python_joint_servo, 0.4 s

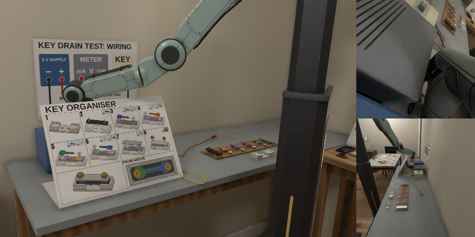R joints -26 32 41 -11 -100 149, 535 172 835, 2 16 -99, -56 -81 -15, 0, tips 21 43 128, 25 66 131, 8 54 76, -13 51 67. Torso joints 828. Base. Camera -211 1064 1265, 43 -87 -23, -89 -45 3
arm.servo_j([-0.452, 0.551, 0.724, -0.186, -1.741, 2.609])
arm.gripper.move(0.000)
arm.move_thumb(0.021, 0.043, 0.128)
arm.move_index(0.025, 0.066, 0.131)
arm.move_middle(0.008, 0.054, 0.076)
arm.move_ring(-0.013, 0.051, 0.067)
torso.move(0.828)
base.move(0.000, 0.000, 0.000)

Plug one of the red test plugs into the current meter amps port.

arm.servo_j([-0.434, 0.591, 0.653, -0.191, -1.706, 2.598])
arm.move_thumb(0.026, 0.065, 0.115)
arm.move_index(0.030, 0.043, 0.115)
arm.move_ring(-0.013, 0.051, 0.068)
